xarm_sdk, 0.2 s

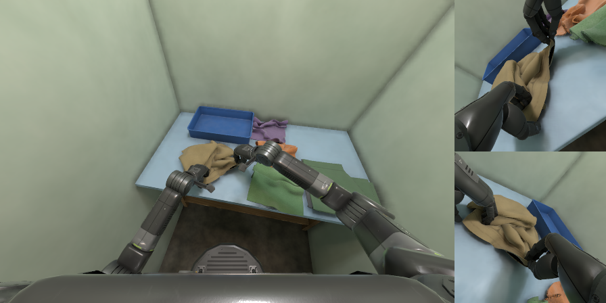R 497 -57 70, 9 8 -99, 79 60 12, 0, tips 11 50 120, 21 52 124, 4 58 127, -12 50 122, -28 51 109. L 429 114 17, 8 -2 -100, -96 27 -9, 43, tips 15 -18 124, 21 -76 125, 4 -76 126, -12 -73 122, -28 -75 109. Base. Head 0 50. Camera 68 0 666, 64 0 -77, 0 -100 0
right.set_servo_cartesian([497.2, -57.0, 69.7, 173.1, -0.3, 127.3])
right.set_gripper_position(0)
right.move_thumb(10.6, 50.2, 120.0)
right.move_index(21.1, 51.8, 124.4)
right.move_middle(3.7, 58.0, 126.9)
right.move_ring(-12.3, 49.6, 121.7)
right.move_little(-27.7, 51.3, 109.4)
left.set_servo_cartesian([428.5, 113.7, 17.3, -175.1, 0.1, -105.6])
left.set_gripper_position(383)
left.move_thumb(14.6, -17.6, 124.3)
left.move_index(20.9, -75.5, 125.3)
left.move_middle(4.1, -76.2, 125.6)
left.move_ring(-12.2, -73.3, 121.6)
left.move_little(-27.8, -74.9, 109.3)
base.move(0.0, 0.0, 0.0)
head.move(0.1, 50.0)

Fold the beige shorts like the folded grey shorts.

right.set_servo_cartesian([497.5, -57.1, 69.7, 173.1, -0.3, 127.2])
right.move_thumb(19.2, 71.3, 108.6)
right.move_index(19.5, 37.0, 117.3)
right.move_middle(4.6, 46.1, 120.1)
right.move_ring(-12.3, 49.9, 121.7)
right.move_little(-27.6, 51.3, 109.4)
left.set_servo_cartesian([428.3, 113.8, 14.7, -175.0, 0.1, -105.5])
left.set_gripper_position(175)
left.move_thumb(16.6, -37.6, 120.3)
left.move_index(20.9, -65.5, 123.3)
left.move_middle(4.1, -70.2, 123.6)
left.move_ring(-12.2, -70.8, 121.6)
left.move_little(-27.7, -72.7, 109.3)
base.move(0.0, -0.2, 0.0)
head.move(0.2, 50.0)
